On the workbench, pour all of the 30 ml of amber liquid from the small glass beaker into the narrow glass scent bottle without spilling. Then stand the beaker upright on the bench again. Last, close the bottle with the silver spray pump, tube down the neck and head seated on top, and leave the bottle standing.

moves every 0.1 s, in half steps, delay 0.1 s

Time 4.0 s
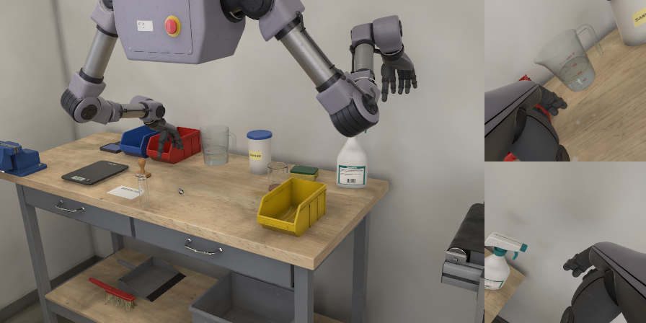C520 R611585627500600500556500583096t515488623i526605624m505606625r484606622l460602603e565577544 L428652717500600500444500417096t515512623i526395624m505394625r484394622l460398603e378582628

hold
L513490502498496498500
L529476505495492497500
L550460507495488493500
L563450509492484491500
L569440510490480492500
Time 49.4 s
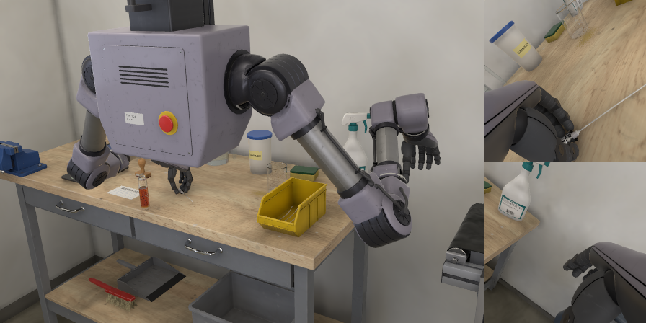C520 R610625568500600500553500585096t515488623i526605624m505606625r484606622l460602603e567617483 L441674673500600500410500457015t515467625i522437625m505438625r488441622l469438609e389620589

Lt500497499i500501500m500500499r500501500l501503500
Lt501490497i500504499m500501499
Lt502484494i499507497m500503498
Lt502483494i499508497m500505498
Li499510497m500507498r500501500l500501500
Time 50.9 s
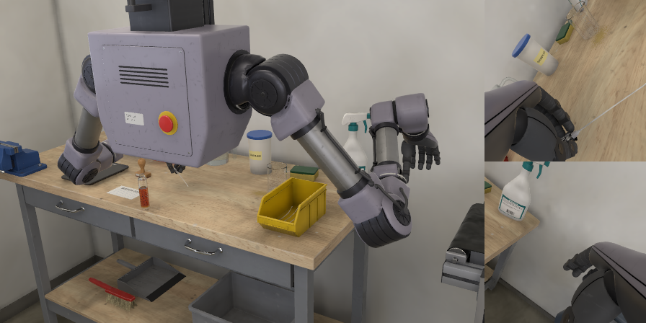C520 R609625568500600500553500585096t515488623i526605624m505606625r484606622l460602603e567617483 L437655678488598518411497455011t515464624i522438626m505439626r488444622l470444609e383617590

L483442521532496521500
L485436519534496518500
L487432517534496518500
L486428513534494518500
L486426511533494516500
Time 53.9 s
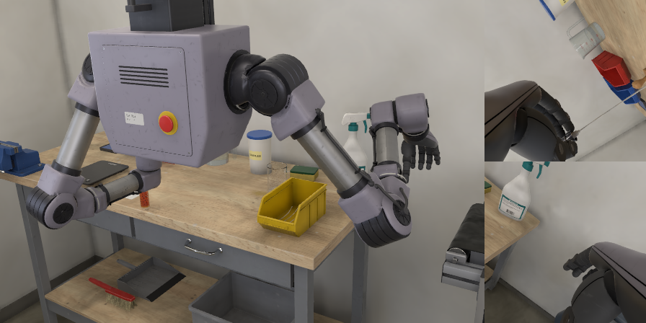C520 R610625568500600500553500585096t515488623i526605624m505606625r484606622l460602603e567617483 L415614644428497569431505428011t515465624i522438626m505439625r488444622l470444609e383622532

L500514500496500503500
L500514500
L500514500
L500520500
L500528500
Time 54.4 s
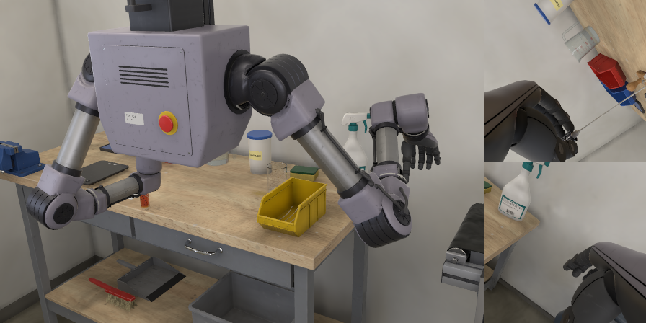C520 R610625568500600500553500585096t515488623i526605624m505606625r484606622l460602603e567617483 L415617644428497569431503428011t515465624i522438626m505439625r488444622l470444609e383622531

L500540500498500500500
L500552500t503486495i499511496m500507498
L500560500496500503500
L500564500497500505500
L500564500496500503500
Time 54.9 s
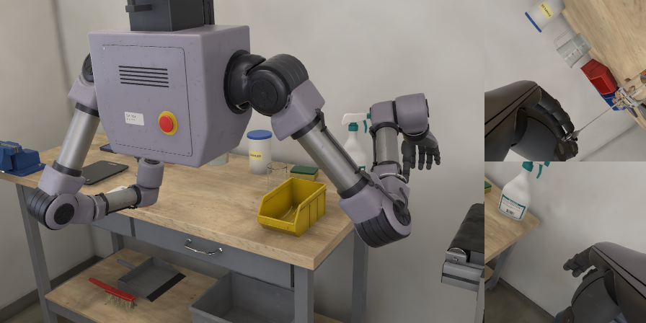C520 R610625568500600500553500585096t515488623i526605624m505606625r484606622l460602603e567617483 L415629644428498569431500428011t515465624i522439625m505440625r488444622l470444609e383622531

L500560500
L500546500498500500500
L500532500
L500514502
hold
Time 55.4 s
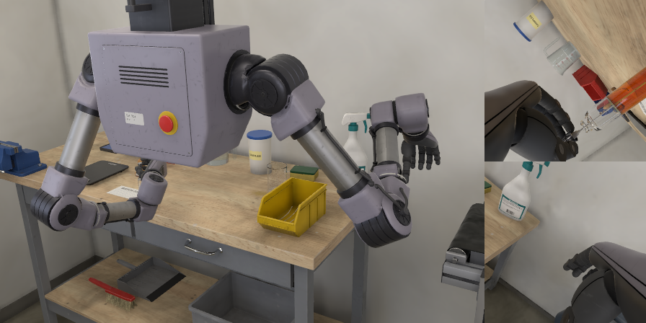C520 R610625568500600500553500585096t515488623i526605624m505606625r484606622l460602603e567617483 L415642643428498569431499428011t515465624i522439625m505440625r488444622l470444609e385623531

hold
hold
hold
L500504500
L500506500
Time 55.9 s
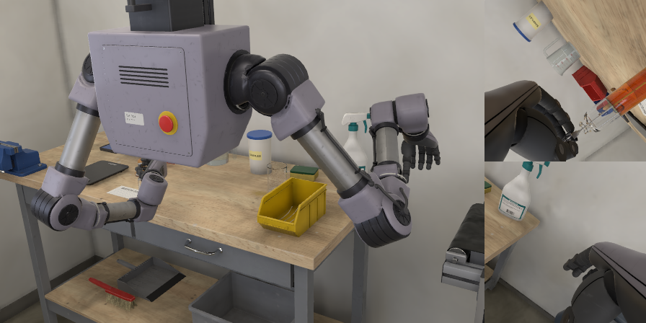C520 R610625568500600500553500585096t515488623i526605624m505606625r484606622l460602603e567617483 L415642644428498569431499428011t515465624i522439625m505440625r488444622l470444609e385623531

L500508500t501484495i499509497
L500508500
L500508500
L500510500
L500510500
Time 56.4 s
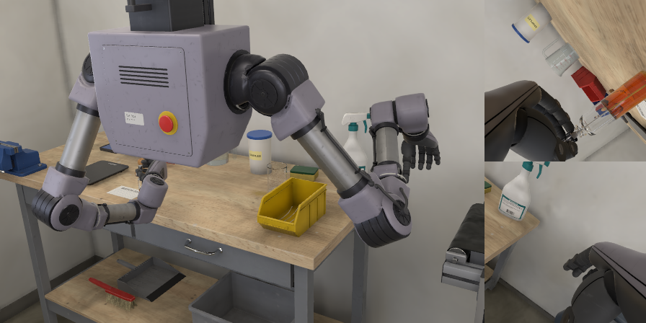C520 R610625568500600500553500585096t515488623i526605624m505606625r484606622l460602603e567617483 L415644644428498569431499428011t515465624i522439625m505440625r488444622l470444609e386623532

L500510500
L500508500
L500506500
hold
L500504498
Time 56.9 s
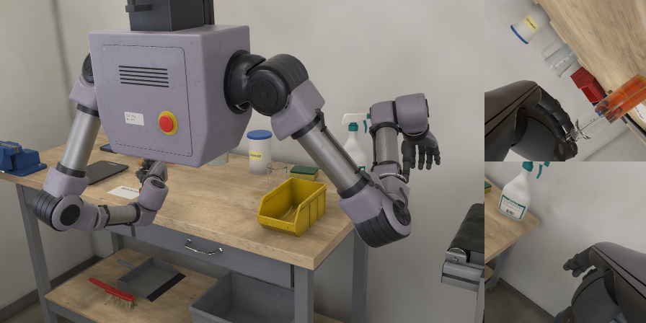C520 R610625568500600500553500585096t515488623i526605624m505606625r484606622l460602603e567617483 L415646644428498569431499428011t514465624i522439625m505440625r488444622l470444609e386623532

hold
hold
Lt502492498i500505499m500503499
Lt501500500i500501500m500501500
Lt500501500i500499500m500499500r500499500l500499500
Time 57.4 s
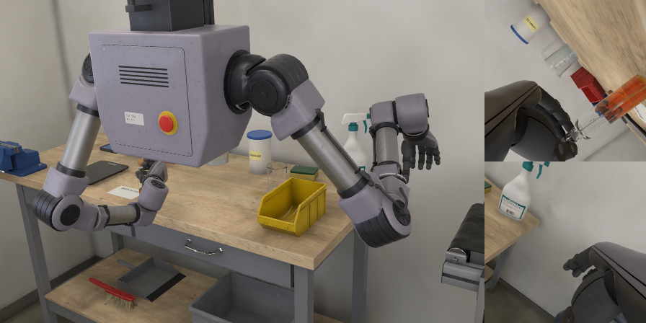C520 R610625568500600500553500585096t515488623i526605624m505606625r484606622l460602603e566617483 L415646644428498569431499428012t514466624i522439625m505439626r488444622l470444609e386623532

hold
Lt500500499i500499500m500499500r500498500l500498500
Lt500501500i500498500m500498500r500498500l500498500
Lt500505500i500495500m500495500r500495500l499495500
Lt501509500i501492500m500492500r499492500l498490500
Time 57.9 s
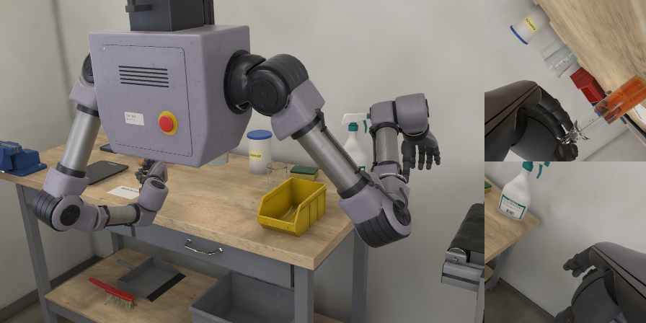C520 R610625568500600500553500585096t515488623i526605624m505606625r484606622l460602603e567617483 L415646644428498569431499428016t514468624i522437625m505437626r488442622l470442609e386623532

Lt501511500i501490500m500490500r499487500l497486500
Lt501510500i501490500m500491500r499491500l497488500
Li501494500r499490500l498491500
Li500498500
hold
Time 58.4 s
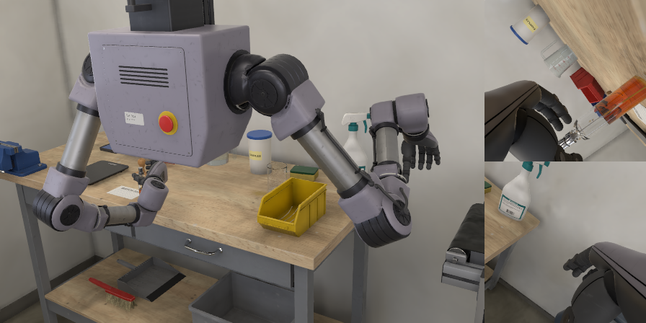C520 R610625568500600500553500585096t515488623i526605624m505606625r484606622l460602603e567617483 L415646644428498569431499428042t515481624i523424626m505425626r487427622l466425609e386623532

hold
L504500497
L510498490
L521494480
L529490470
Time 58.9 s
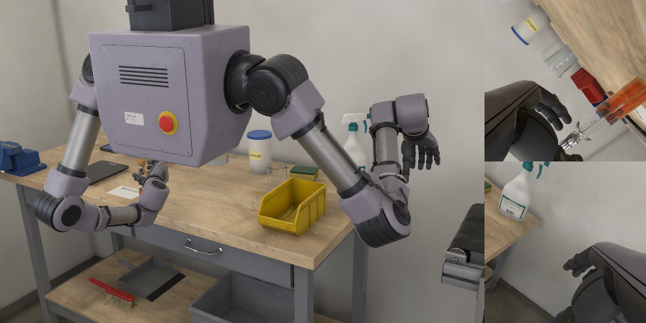C520 R610625568500600500553500585096t515488623i526605624m505606625r484606622l460602603e567617483 L416646642428498569431499428042t515482624i523424626m505425626r487424622l466424609e387624531

L538484465
L544478460
L546474459
L540476461
L528482473500500502500
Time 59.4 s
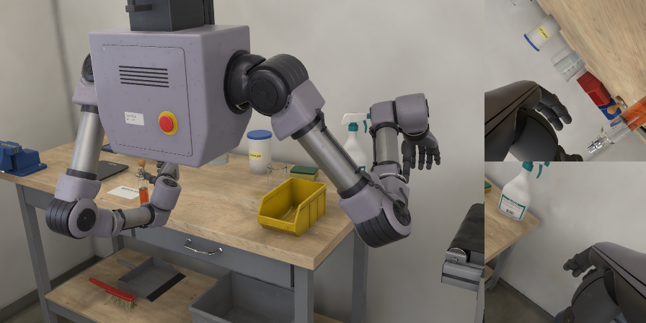C520 R610625568500600500553500585096t515488623i526605624m505606625r484606622l460602603e567617483 L427641633428498569431499428042t515482624i523424626m505425626r487424622l466424609e398623519

L514490487
hold
hold
hold
hold
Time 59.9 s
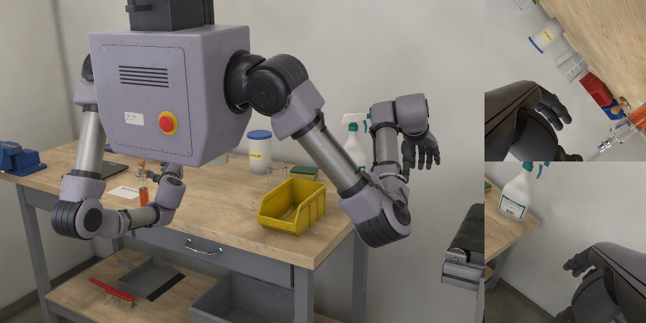C520 R610625568500600500553500585096t515488623i526605624m505606625r484606622l460602603e566617483 L429639630428497569431498428042t515482624i523424626m505425626r487424622l466424609e403622515

hold
hold
hold
hold
hold
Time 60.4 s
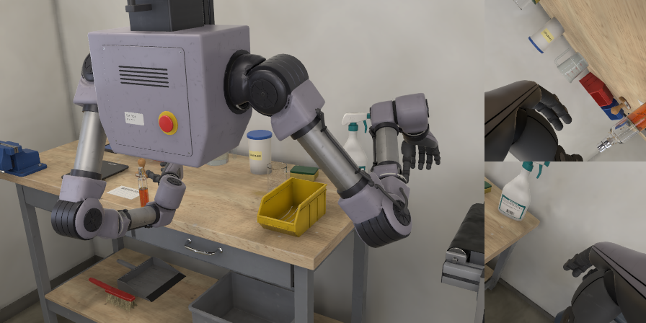C520 R610625568500600500553500585096t515488623i526605624m505606625r484606622l460602603e567617483 L429639630428497569431498428042t515482624i523424626m505425626r487424622l466424609e403622515

hold
hold
hold
hold
hold
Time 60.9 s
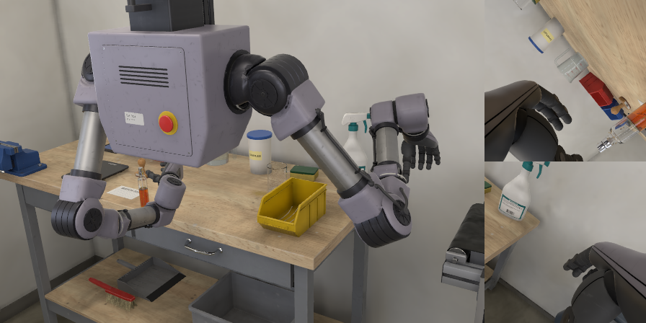C520 R610625568500600500553500585096t515488623i526605624m505606625r484606622l460602603e567617483 L429639630428497569431498428042t515482624i523424626m505425626r487424622l466424609e403622515

hold
hold
hold
hold
hold
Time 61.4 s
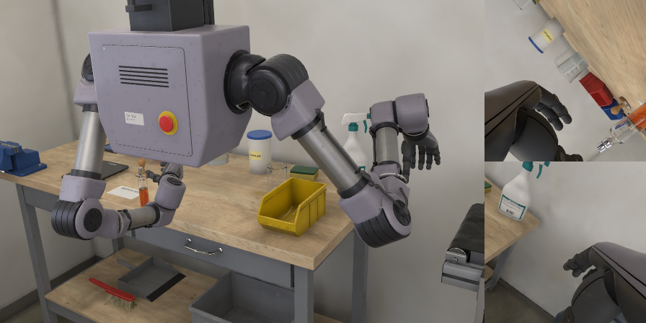C520 R610625568500600500553500585096t515488623i526605624m505606625r484606622l460602603e567617483 L429639630428497569431498428042t515482624i523424626m505425626r487424622l466424609e403622515

done
